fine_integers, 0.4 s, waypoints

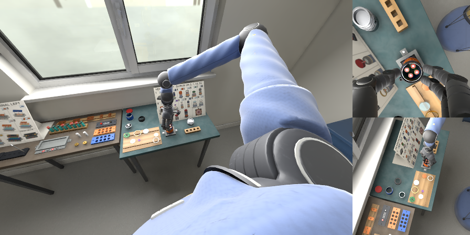R 622 -333 90, -1 1 -100, -59 81 1, 51, tips 0 -38 176, 15 37 178, -15 35 178. Head -35 46. Camera 122 -53 766, 57 -39 -72, -57 -82 0
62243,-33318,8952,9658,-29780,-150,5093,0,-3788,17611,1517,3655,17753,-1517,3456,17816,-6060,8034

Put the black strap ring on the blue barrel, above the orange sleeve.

62287,-33268,8363,9812,-29752,-128,3646,0,-3093,17519,1517,3215,17682,-1517,2841,17669,-6040,8032
